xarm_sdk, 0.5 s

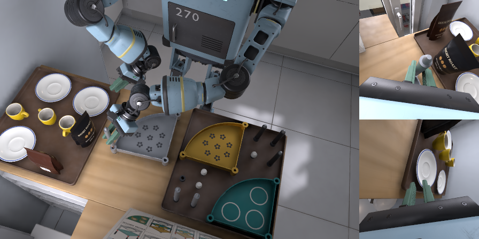R 358 -255 926, 57 -56 -60, 43 -42 80, 18. L 598 -146 994, 59 -38 -71, -56 -83 -2, 17. Base. Camera 912 201 1931, -46 -13 -88, -37 93 5
right.set_servo_cartesian([358.3, -255.1, 925.8, 127.2, 0.2, 45.6])
right.set_gripper_position(141)
left.set_servo_cartesian([598.2, -145.6, 993.7, -178.5, -44.6, -35.2])
left.set_gripper_position(128)
base.move(0.0, 0.0, 0.0)

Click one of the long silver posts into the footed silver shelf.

right.set_servo_cartesian([358.3, -255.1, 925.7, 127.2, 0.2, 45.6])
left.set_servo_cartesian([599.3, -145.3, 968.4, -178.4, -44.6, -35.2])
left.set_gripper_position(1)
base.move(-0.1, -0.2, 0.0)
